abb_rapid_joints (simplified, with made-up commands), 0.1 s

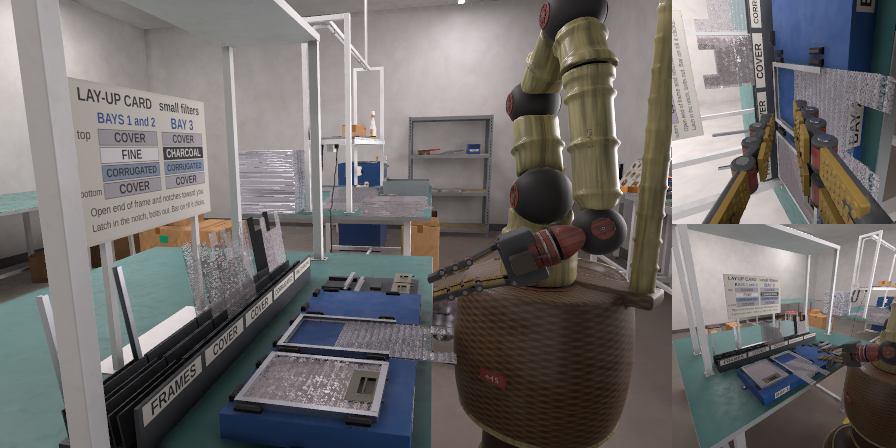R joints -47 -22 62 125 -73 71 72, 350 -26 896, 54 -74 -40, -25 31 -92, 19. Torso joints 107. Base. Camera 1003 461 1152, -63 -76 -17, -77 64 -2
MoveAbsJ [-46.8,-22.4,61.5,124.5,-73.3,70.6,71.9], v10, fine, tool0;
g_MoveTo 19.5;
Set_torso [106.5];
Set_base [0.0,0.0,0.0];

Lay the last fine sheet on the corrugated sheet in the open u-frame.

MoveAbsJ [-33.9,-28.4,54.9,130.4,-78.2,62.7,61.7], v600, fine, tool0;
Set_base [-0.1,0.0,0.0];
